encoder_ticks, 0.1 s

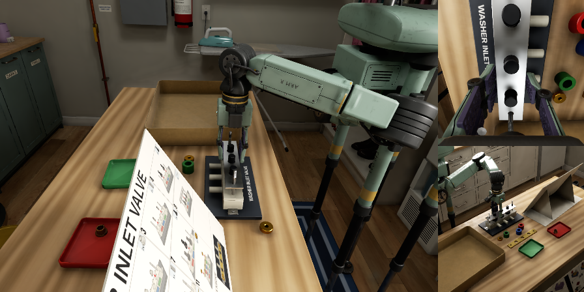R joints -92 107 71 115 66 99 62, 574 204 972, 0 0 -100, 100 0 0, 41. Torso joints 611. Base. Camera 638 844 1383, -4 -85 -52, -100 2 4
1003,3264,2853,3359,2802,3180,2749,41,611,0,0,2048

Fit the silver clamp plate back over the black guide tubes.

1003,3261,2858,3364,2808,3175,2747,35,611,0,0,2048
